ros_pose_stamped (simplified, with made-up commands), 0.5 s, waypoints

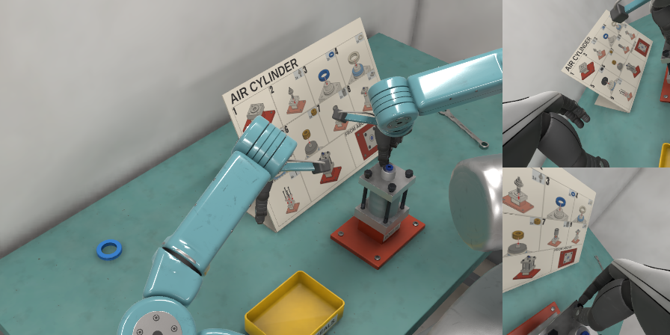R 548 -119 171, 0 0 -100, 55 -83 0, 1, tips 16 34 124, 16 57 125, 6 44 67. L 526 191 231, 0 0 -100, -96 28 0, 63, tips 15 -8 125, 21 -86 126, 4 -86 126. Base. Camera -159 617 1005, 64 -40 -66, -52 -85 0
right_pose: {position: {x: 0.5482, y: -0.1189, z: 0.1707}, orientation: {x: -0.958, y: -0.288, z: 0.000, w: 0.000}}
right_gripper: {position: 0.0014}
right_thumb: {thumb_x: 0.0158, thumb_y: 0.0341, thumb_z: 0.1243}
right_index: {index_x: 0.0159, index_y: 0.0569, index_z: 0.1253}
right_middle: {middle_x: 0.0063, middle_y: 0.0441, middle_z: 0.0673}
left_pose: {position: {x: 0.5256, y: 0.1911, z: 0.2307}, orientation: {x: 0.602, y: -0.799, z: 0.001, w: 0.000}}
left_gripper: {position: 0.0634}
left_thumb: {thumb_x: 0.0147, thumb_y: -0.0077, thumb_z: 0.1248}
left_index: {index_x: 0.0211, index_y: -0.0861, index_z: 0.1258}
left_middle: {middle_x: 0.0042, middle_y: -0.0860, middle_z: 0.1257}
base: {forward: 0.0000, left: 0.0000, turn_left: 0.000}

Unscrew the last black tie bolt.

right_pose: {position: {x: 0.5474, y: -0.1194, z: 0.1702}, orientation: {x: -0.628, y: -0.778, z: 0.001, w: 0.000}}
right_gripper: {position: 0.0000}
right_thumb: {thumb_x: 0.0159, thumb_y: 0.0431, thumb_z: 0.1223}
right_index: {index_x: 0.0170, index_y: 0.0489, index_z: 0.1232}
right_middle: {middle_x: 0.0062, middle_y: 0.0439, middle_z: 0.0660}
left_pose: {position: {x: 0.5258, y: 0.1907, z: 0.2310}, orientation: {x: 0.602, y: -0.799, z: 0.001, w: 0.000}}
left_gripper: {position: 0.0635}
left_thumb: {thumb_x: 0.0148, thumb_y: -0.0073, thumb_z: 0.1248}
left_index: {index_x: 0.0210, index_y: -0.0863, index_z: 0.1258}
left_middle: {middle_x: 0.0042, middle_y: -0.0851, middle_z: 0.1251}
base: {forward: 0.0000, left: 0.0001, turn_left: 0.000}
